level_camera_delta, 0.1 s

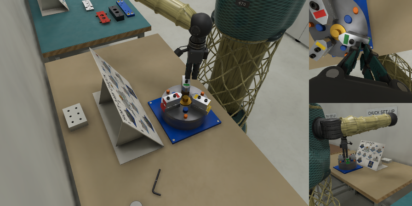R 165 664 733, -1 100 -1, 8 1 100, 11. Base. Camera 832, 1 76 65, 100 -1 0

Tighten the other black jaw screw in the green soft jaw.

R501501501500499500489 B500500500
